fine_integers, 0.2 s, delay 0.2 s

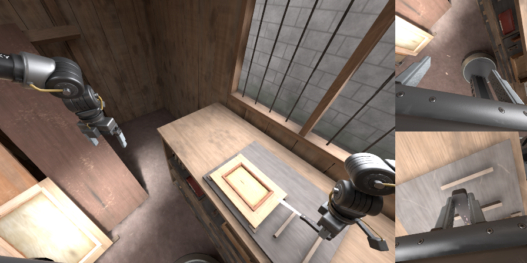R 287 -424 151, -18 -11 -98, -54 84 0, 25. L 495 393 300, 0 0 -100, 0 -100 0, 110. Base. Camera 132 6 757, 71 6 -70, 8 -100 0
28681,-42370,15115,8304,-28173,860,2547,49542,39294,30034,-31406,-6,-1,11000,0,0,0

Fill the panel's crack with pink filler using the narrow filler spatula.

35296,-34208,14700,9296,-27912,1013,53,49500,39313,30062,-31417,-8,-6,11000,4,-1,-2
